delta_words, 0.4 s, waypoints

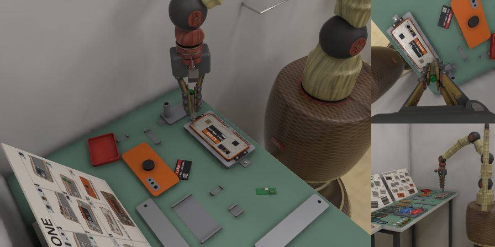R -7 622 663, 1 100 1, -99 1 -13, 10. Base. Camera 1567, -3 72 69, 100 4 0

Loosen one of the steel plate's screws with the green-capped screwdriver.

R right 1 down 5 ccw 35 close 10 B500500500
